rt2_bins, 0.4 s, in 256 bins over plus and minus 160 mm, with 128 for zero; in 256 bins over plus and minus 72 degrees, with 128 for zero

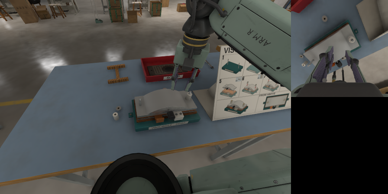R 518 -198 1009, 0 0 -100, -53 -85 0, 36. Base. Head -10 48. Camera 233 -14 1285, 66 -12 -74, -17 -98 0

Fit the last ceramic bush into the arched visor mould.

0 127 207 128 128 128 149 179 128 128 128 128 128
